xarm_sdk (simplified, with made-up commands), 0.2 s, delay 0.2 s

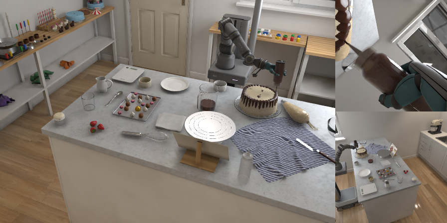R 459 429 243, 77 64 -4, -64 77 0, 29, tips 13 19 104, 18 65 104, 3 56 104. Base. Camera 2326 477 1162, -76 -32 -57, -39 92 1
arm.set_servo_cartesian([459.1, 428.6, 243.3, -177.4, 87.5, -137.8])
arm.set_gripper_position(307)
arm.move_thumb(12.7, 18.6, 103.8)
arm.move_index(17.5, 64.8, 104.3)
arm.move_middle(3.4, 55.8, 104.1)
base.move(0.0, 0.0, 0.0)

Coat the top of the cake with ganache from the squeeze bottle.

arm.set_servo_cartesian([449.5, 421.7, 243.8, -176.9, 87.4, -137.3])
arm.set_gripper_position(159)
arm.move_thumb(12.7, 24.2, 102.8)
arm.move_index(17.5, 61.5, 104.3)
arm.move_middle(3.4, 54.6, 103.2)
base.move(0.1, 0.1, 0.0)
